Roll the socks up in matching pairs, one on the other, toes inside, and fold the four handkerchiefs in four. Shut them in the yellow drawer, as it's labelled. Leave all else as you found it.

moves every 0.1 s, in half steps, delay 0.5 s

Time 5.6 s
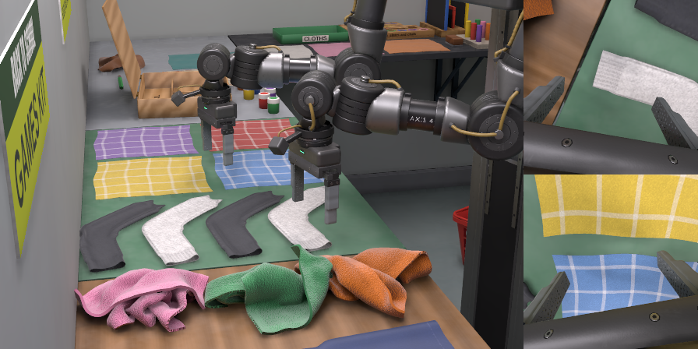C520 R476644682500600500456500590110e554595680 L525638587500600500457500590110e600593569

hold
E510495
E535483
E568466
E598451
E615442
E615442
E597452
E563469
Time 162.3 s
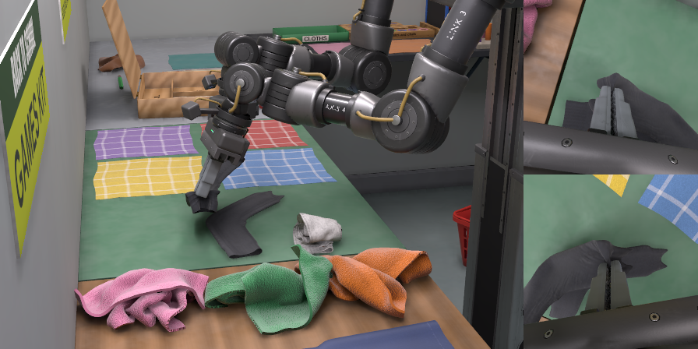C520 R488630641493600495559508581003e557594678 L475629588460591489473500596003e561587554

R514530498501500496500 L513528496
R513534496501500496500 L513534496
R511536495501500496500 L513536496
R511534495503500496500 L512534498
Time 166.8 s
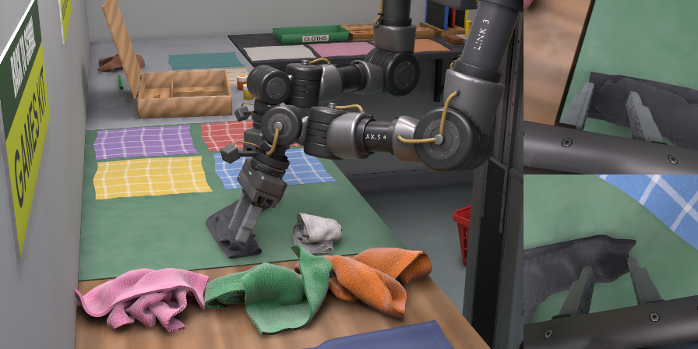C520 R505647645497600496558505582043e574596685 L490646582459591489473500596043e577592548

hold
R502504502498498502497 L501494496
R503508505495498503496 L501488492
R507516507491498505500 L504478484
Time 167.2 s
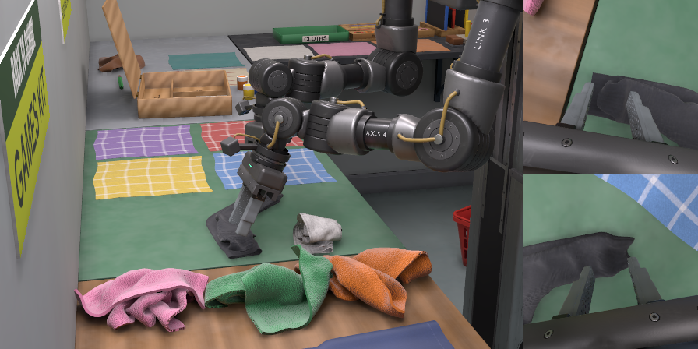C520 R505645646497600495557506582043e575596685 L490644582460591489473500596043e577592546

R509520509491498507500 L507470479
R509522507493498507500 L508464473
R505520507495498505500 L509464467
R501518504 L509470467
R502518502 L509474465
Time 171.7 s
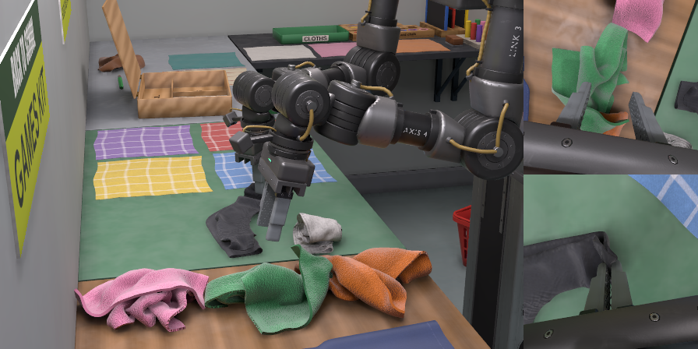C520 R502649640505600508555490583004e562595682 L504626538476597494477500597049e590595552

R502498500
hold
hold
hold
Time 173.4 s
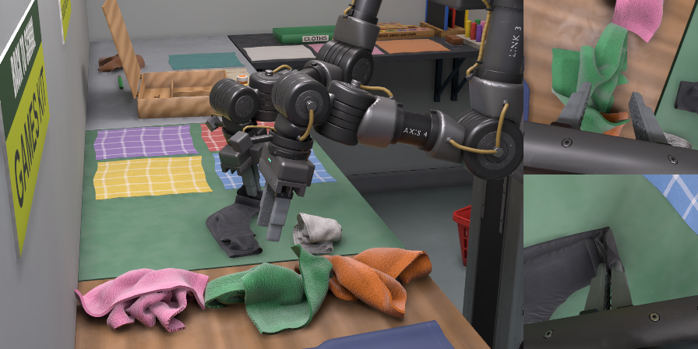C520 R497647634517595525552470580004e545590671 L504626538476597494477500597049e590595552

R497504493502500500510
R497502493502500500505
R495500493500498500508
R495500493
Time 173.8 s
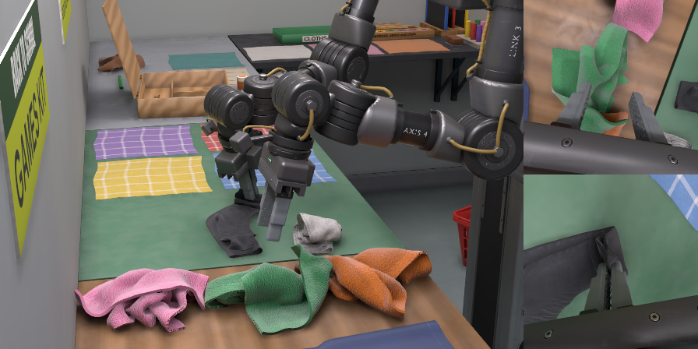C520 R496649633518594528552467579004e543589669 L504626538476597494477500597049e590595552

R495500493500500500514
hold
R499500496
hold
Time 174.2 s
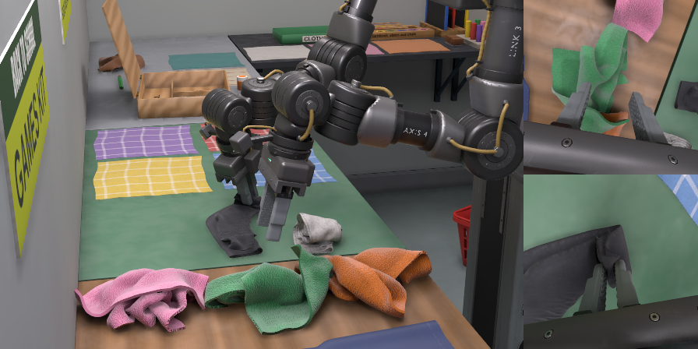C520 R496650631519594529552465578014e542588667 L504626538476597494477500597049e590595552

hold
R498500498
R495498493498500502500
R492496489495500503500
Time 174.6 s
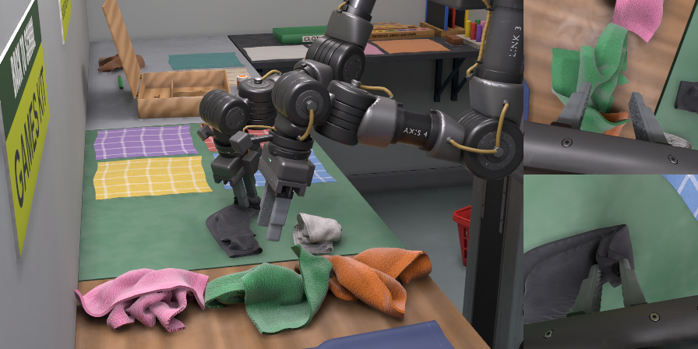C520 R495650630519594529552465578022e541587666 L504626538476597494477500597049e590595552

R490496486493500503500
R490496484493500503500
R490496484493500505500
R492494487493500507500
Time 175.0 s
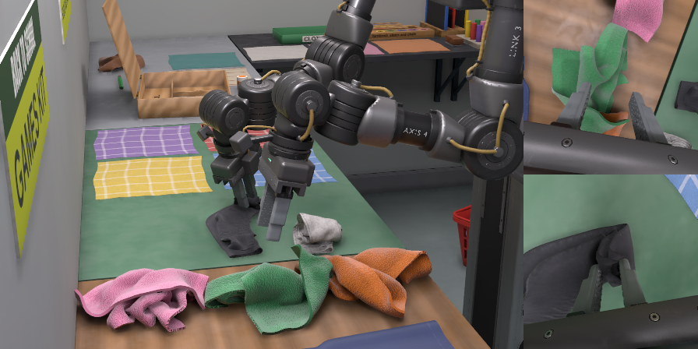C520 R495650629519594529551465578022e541587665 L504626538476597494477500597049e590595552

R493492491491500507503
R497490495489500506500
R500486500489500506505
R502480502489500508500
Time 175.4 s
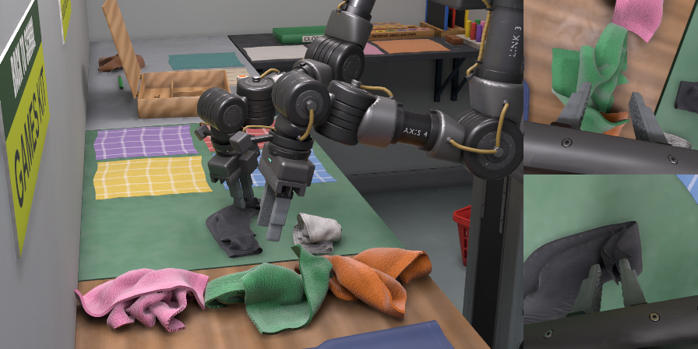C520 R493649627517595525552469580022e541586664 L504626538476597494477500597049e590595552

R502476502487500508503
R502480500485500508500
R502486502484500510503
R503492507484500512500
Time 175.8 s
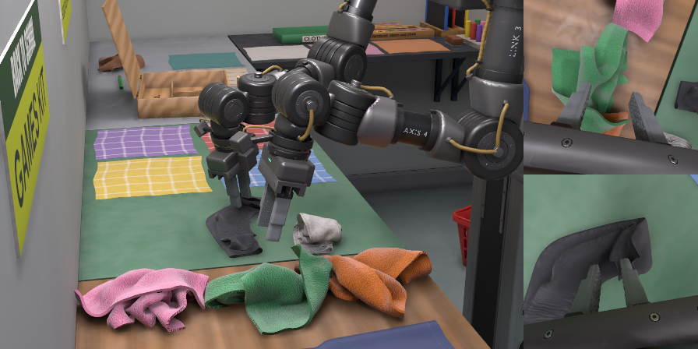C520 R491647625513597519553477581025e542587665 L504626538476597494477500597049e590595552

R506498511484500512503
R512500516482500512500
R513502520478500513503
R517502523478500515500
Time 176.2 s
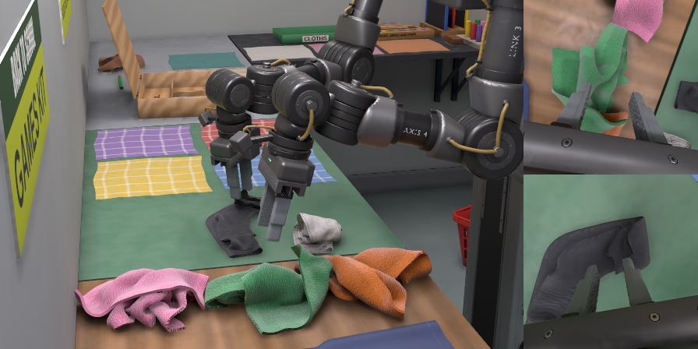C520 R492643625507599510554488583030e547590669 L504626538476597494477500597049e590595552

R519502525480500515503
R517500525482500514500
R515500522484500510503
R510502516489500506500
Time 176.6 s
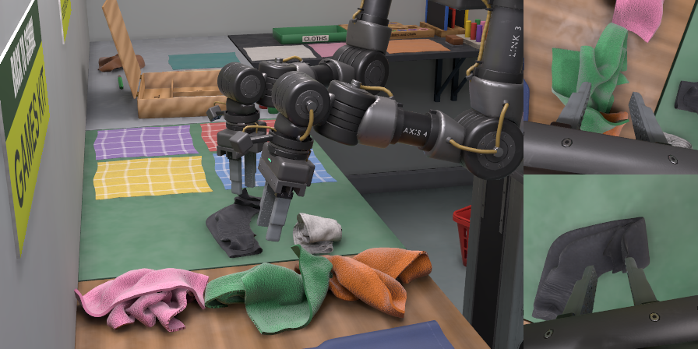C520 R493642627499600498555502584036e556593673 L504626538476597494477500597049e590595552

R506502513493500505500
hold
R502500502
hold
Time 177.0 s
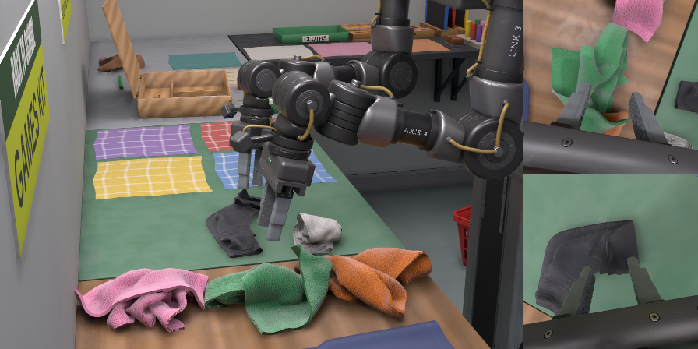C520 R496642632489598483554520582042e572595674 L504626538476597494477500597049e590595552

hold
hold
hold
hold
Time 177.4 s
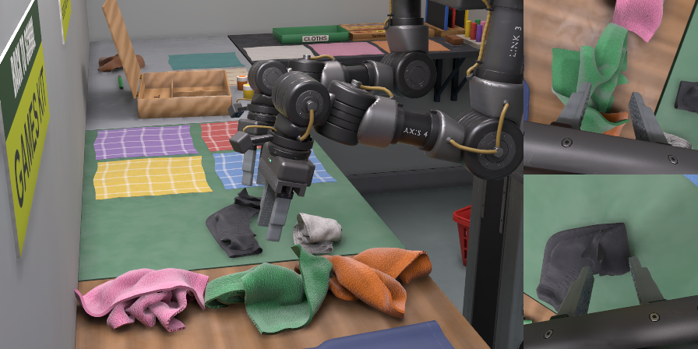C520 R498643634485596477553527581045e580594670 L504626538476597494477500597049e590595552

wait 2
R500500502500500502500
R495500503499502504500
R491502507499502506500
R484504510501502510500e500504516
R480504511498502512500e498506526
R480504511496502516500e500506530
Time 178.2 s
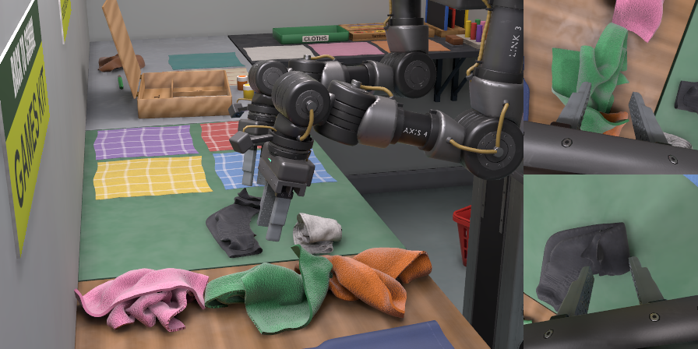C520 R498643634486596477553527581045e580594671 L504626538476597494477500597049e590595552

R485504508492502515500e502502529
R493504505488500512500e504502531
R504502501484498510500e502502531
R514504500481496505500e502502529
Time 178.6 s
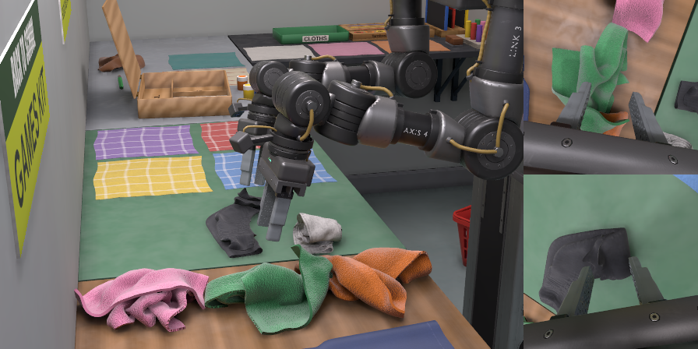C520 R496643636481596477552529580045e580595672 L504626538476597494477500597049e590595552

R522504499482496501500e503502525
R526504500484496498500e501500522
R525504497488496496500e499500518
R518502499490498497500e499500510
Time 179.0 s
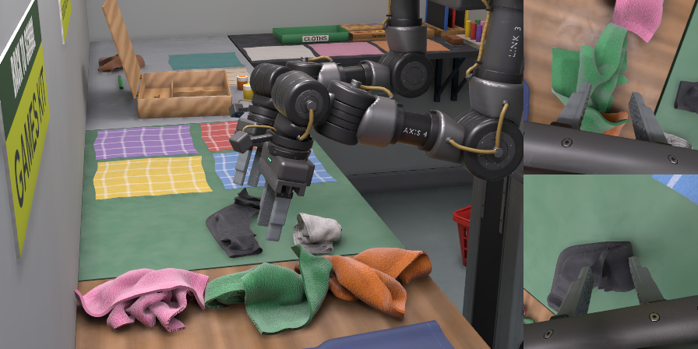C520 R493644637471591472550539577045e580596681 L504626538476597494477500597049e590595552

Re497500504
R504500501
R500500500
hold
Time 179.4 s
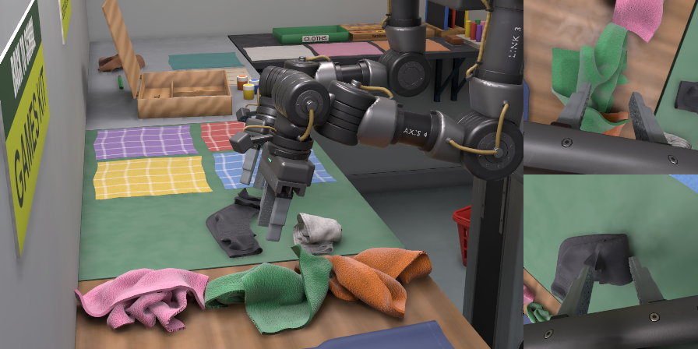C520 R497645637471587461547549573045e581596686 L504626538476597494477500597049e590595552

hold
R500502500
R498506500
R498510500
R498512498500498500497
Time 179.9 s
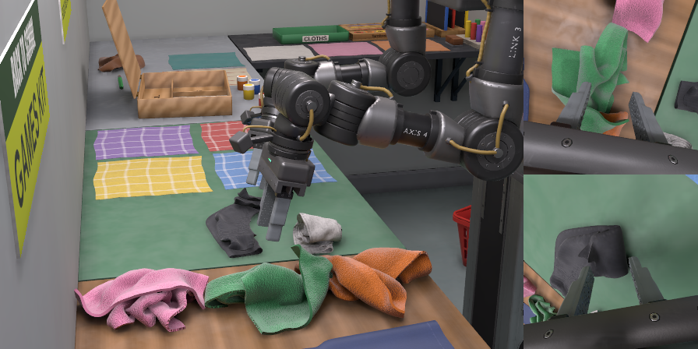C520 R499645637472586458547550572045e581596687 L504626538476597494477500597049e590595551

R500516498
R498518498
R498518498
R499516496
R498512498500500498500
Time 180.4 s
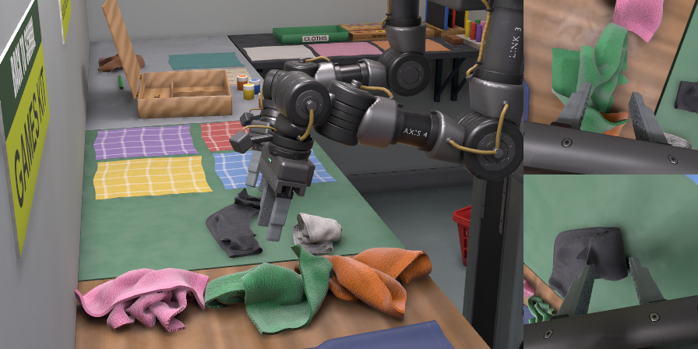C520 R499646637472586458547550572045e581596687 L504626538476597494477500597049e590595551

R498510498500500498495
R498506498
R500506498500500500496
hold
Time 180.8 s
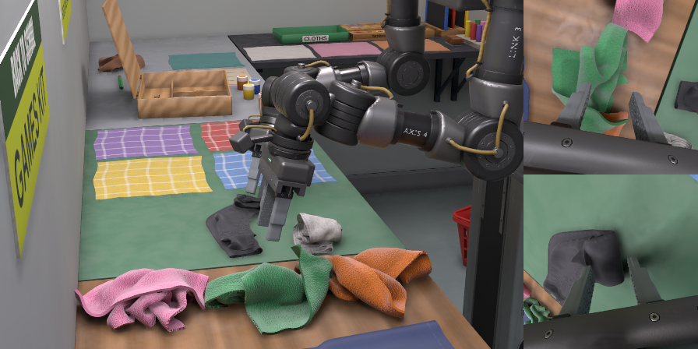C520 R498650636473586458547550573042e581596688 L504626538476597494477500597049e590595551

R500504500500500500495
R498506500
R498504500
R498504498500500500496
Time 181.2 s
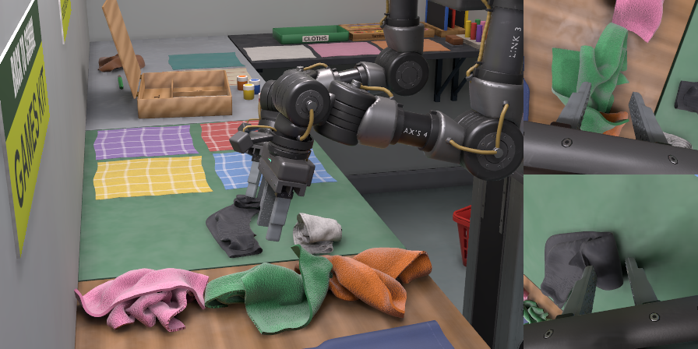C520 R498652636473587458547550573033e580596688 L504626538476597494477500597049e590595551

hold
R496502497500500502496
hold
R498500498500500500497
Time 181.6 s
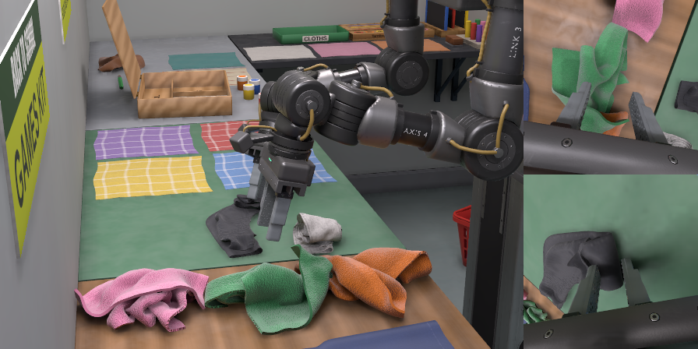C520 R498652636474587458547549573028e580596688 L504626538476597494477500597049e590595551

R497498495
R497498493500500500496
R497498495
R499496496500500500495
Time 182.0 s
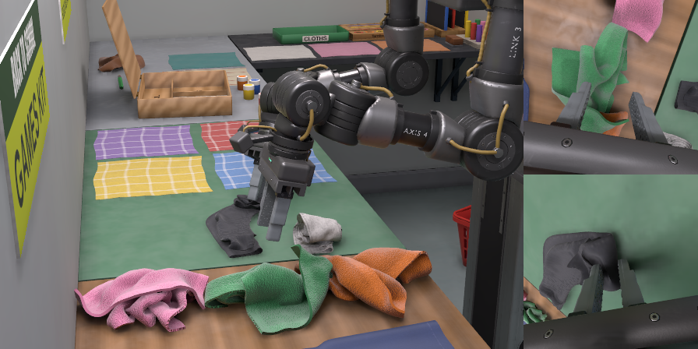C520 R498653636473587458547550573020e580596688 L504626538476597494477500597049e590595551

R498496498
R498498498
hold
hold
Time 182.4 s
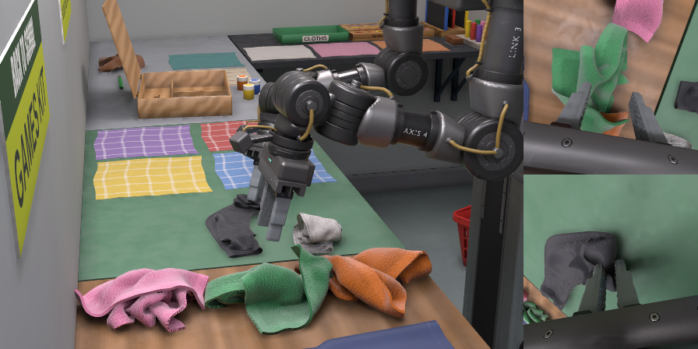C520 R498652635473587458547549573013e579596688 L504626538476597494477500597049e590595551

R500500500500500500495
hold
hold
hold
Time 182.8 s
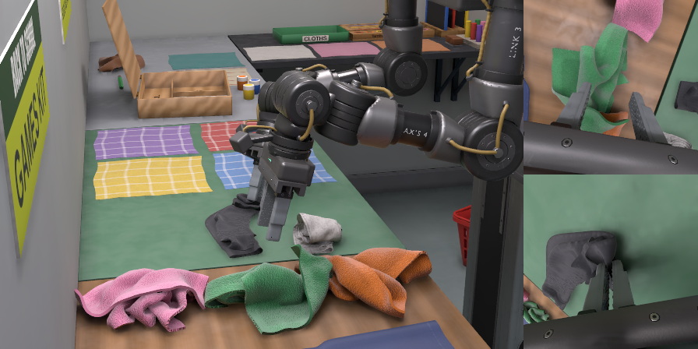C520 R497652634473587458547550573007e579596687 L504626538476597494477500597049e590595551

hold
hold
hold
Re506498489
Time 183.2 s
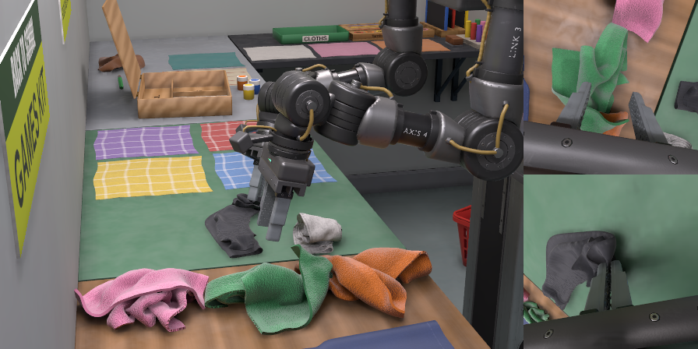C520 R497652634473587458547550573004e579596687 L504626538476597494477500597049e590595551

Re513498466
R500500498e520496446
Re521496440
Re516494448
R500498500504500499500
R498494498509500495500
R496492497513500492500
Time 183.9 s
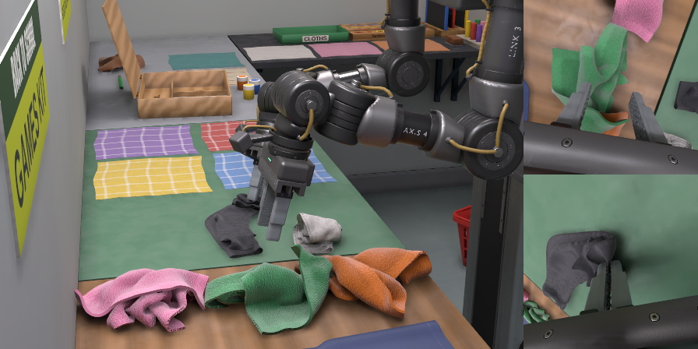C520 R497652634473587458547550573004e581596681 L504626538476597494477500597049e590595552

R495490495516500488500
R495488493518500486500
R495486491520500487500
R495486493522500487500
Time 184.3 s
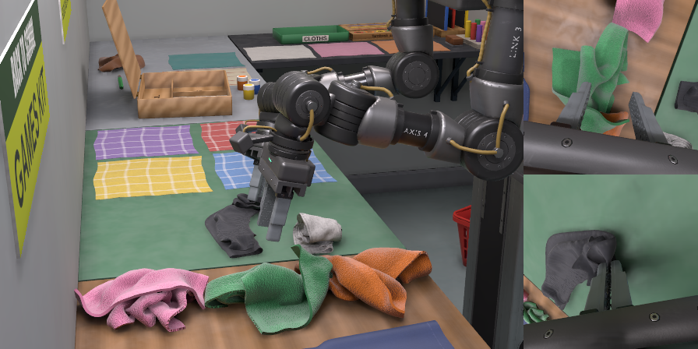C520 R497652634474588460547548574004e583595675 L504626538476597494477500597049e590595551

R495486493520500487500
R493486491520500487500
R494486489520500487500
R492484487520500487500
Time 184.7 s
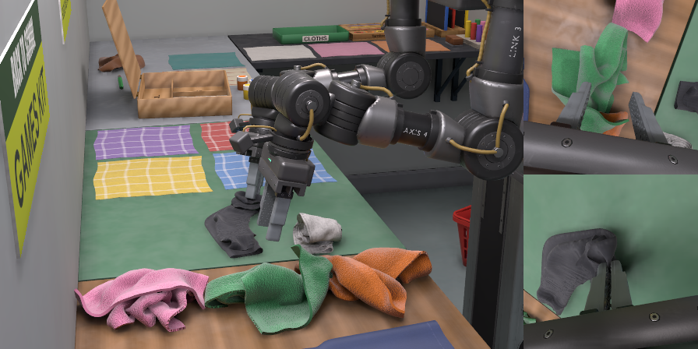C520 R496649632482594472551533579004e577595674 L504626538476597494477500597049e590595551

R492484485520500487500
R490482484520500487500
R490482486520500487500
R492484487518500486500
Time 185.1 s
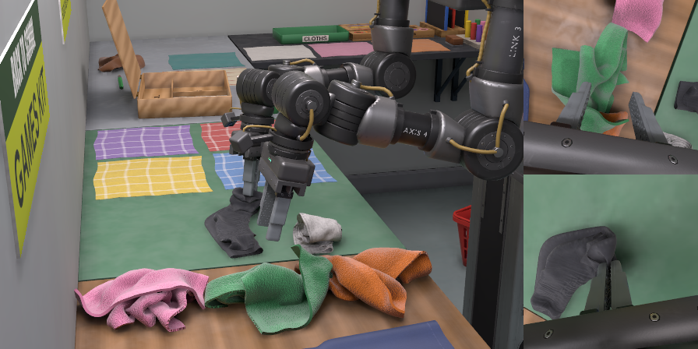C520 R495647631490598484553519583004e570595674 L504626538476597494477500597049e590595551

R494486489516500490500
R495490491511500494500
R497494495507500495500
hold
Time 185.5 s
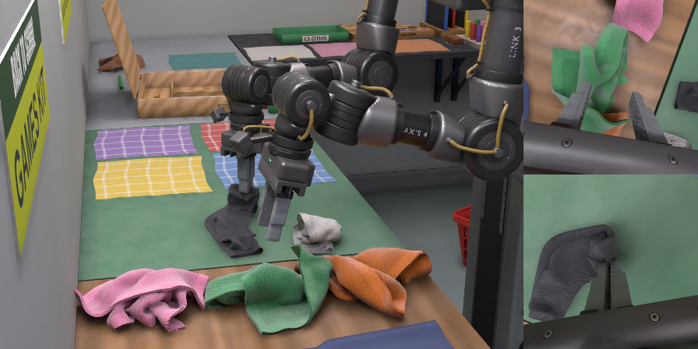C520 R493643628499600498554502584004e559593671 L504626538476597494477500597049e590595551

hold
R502502502498500502500
R503504505493500505500
R505510509489500508500
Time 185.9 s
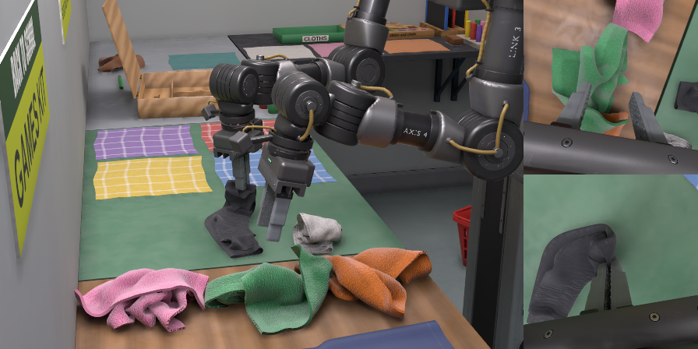C520 R492641626506599509554490584004e551590666 L504626538476597494477500597049e590595551

R506514511484500510500
R508516511482500512500
R508516511480500513500
R506516511480500515500
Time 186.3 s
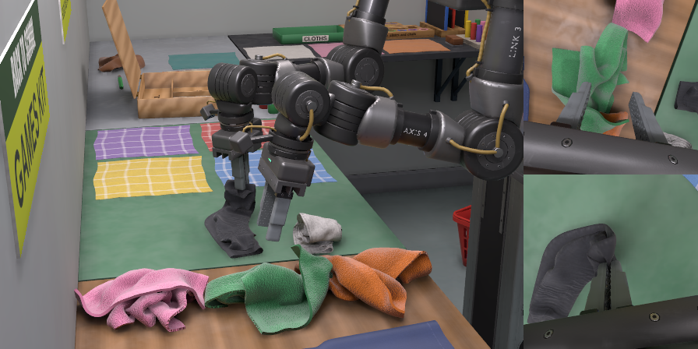C520 R492641626505600507554491584004e552591666 L504626538476597494477500597049e590595551

R506516511480500513500
R506514511480500513500
R507514509482500512500
R505514509482500512500
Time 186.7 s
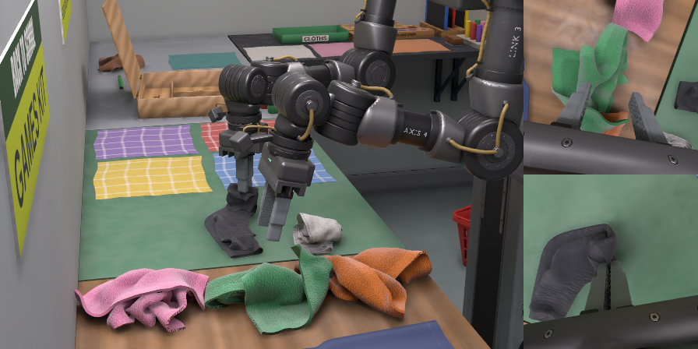C520 R493644628498600497554504584004e558593670 L504626538476597494477500597049e590595552

R505516507482500512500
R505514507482500512500
R505512507484500512500
R505510507489500508500
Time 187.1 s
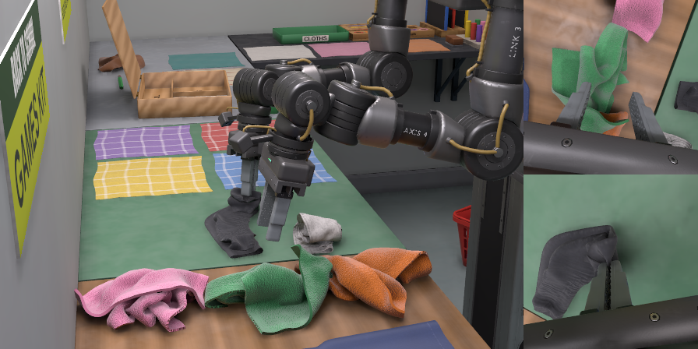C520 R495647631488597481553522582003e570595674 L504626538476597494477500597049e590595552

R505506507491500505510
R505502507496500501508
R505502509498500502520
R505500507
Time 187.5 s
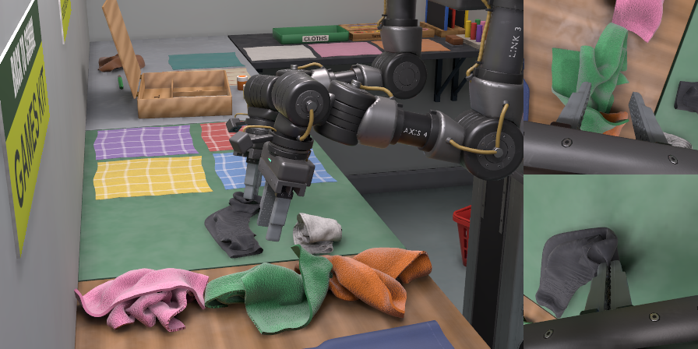C520 R495650632481594471551535579003e576595674 L504626538476597494477500597049e590595552

R505500509500500500523
R505498507
R505500507500500500512
R503500505
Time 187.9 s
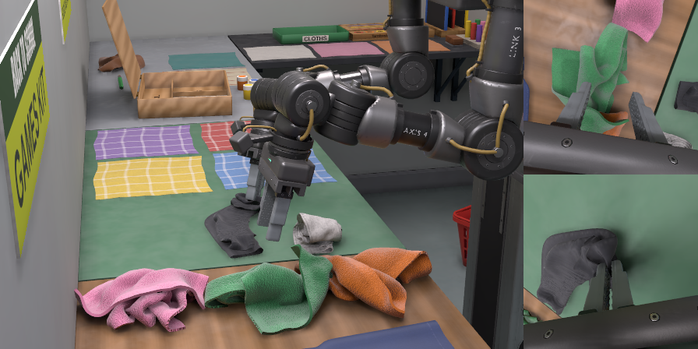C520 R497651633479592466550540577011e580595673 L504626538476597494477500597049e590595552

hold
R502502500502500498500
R502506500505502497500
R500506500
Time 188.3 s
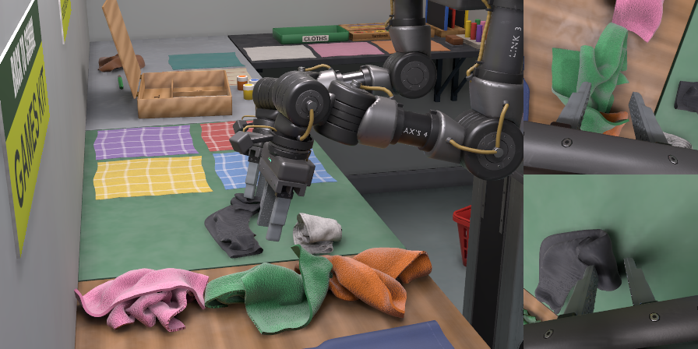C520 R498651635478591466549540577041e581595673 L504626538476597494477500597049e590595552

R498506500504500499500
hold
R500502502
hold
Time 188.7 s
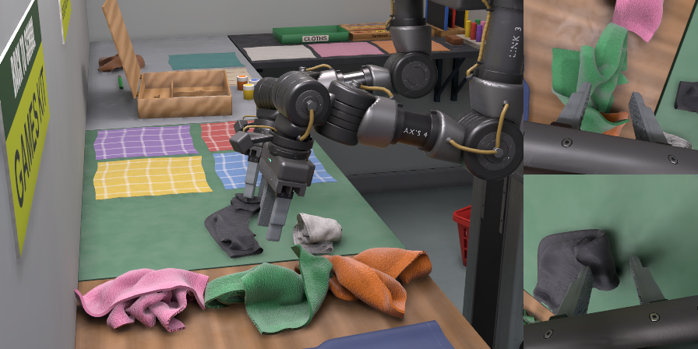C520 R498651635479592467550540577046e582595673 L504626538476597494477500597049e590595551

hold
hold
hold
hold
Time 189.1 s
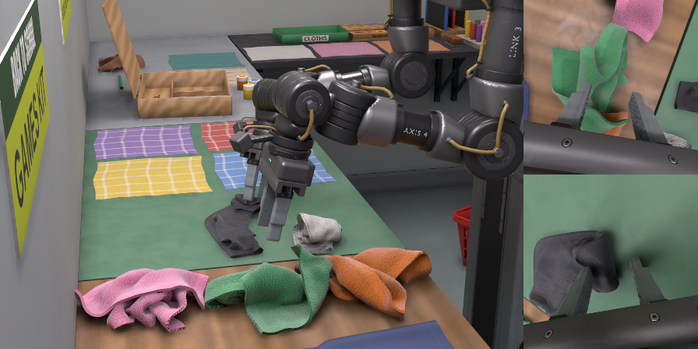C520 R498652635480593469550537578046e581595676 L504626538476597494477500597049e590595552

R498502500502500498494
R498502500503500496490
R496504497505500497500
R495504495507500495495
R495504495509500495500
R495504495509500495496
R495504495509500495500
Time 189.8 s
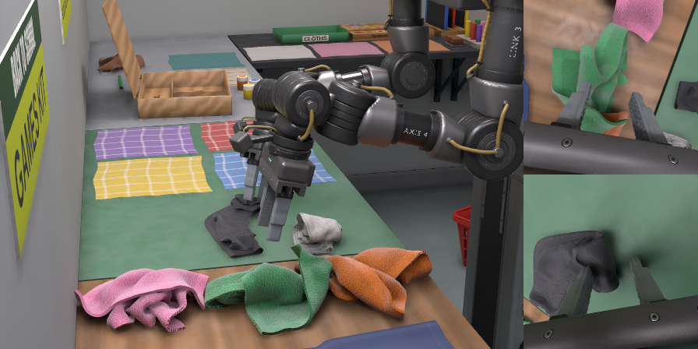C520 R498652635480593469551537578046e580595675 L504626538476597494477500597049e590595552

R497504495507500495495
R497502495
R497502495500500500497
R497502495498500502500
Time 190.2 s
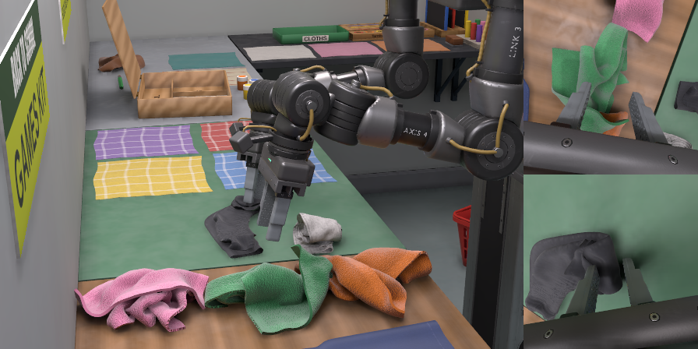C520 R497653634483595473552532580031e577596676 L504626538476597494477500597049e590595552

R498504498498500502496
R499504496498500502500
R499504496498500502496
R498504498496500501500
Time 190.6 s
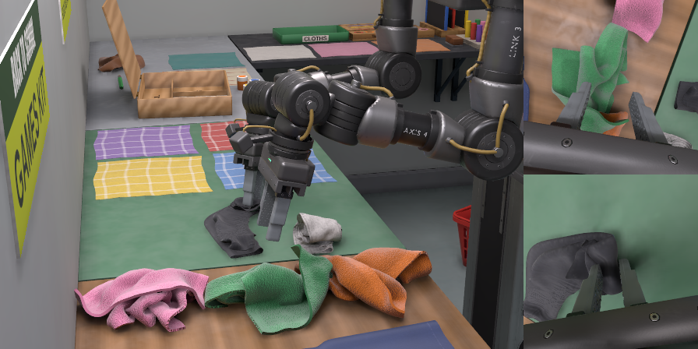C520 R496653633486596478552526581022e573596677 L504626538476597494477500597049e590595552

R498504498496500501496
R498504498496500501500
R498504498496500501500
R498504498496500501500
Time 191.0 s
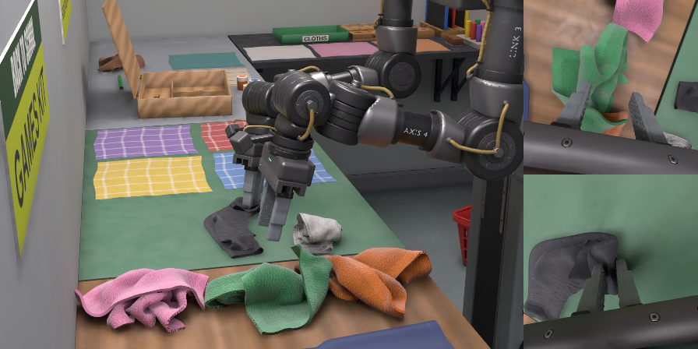C520 R495653632484596476552529580012e573596678 L504626538476597494477500597049e590595552

R498504498498500502500
R500504498498500502500
hold
hold
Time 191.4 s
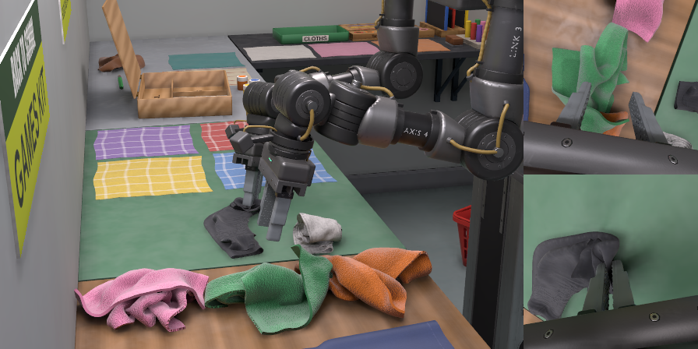C520 R495653632483595474552531580007e574596677 L504626538476597494477500597049e590595552

hold
hold
Re492502513
Re485502522
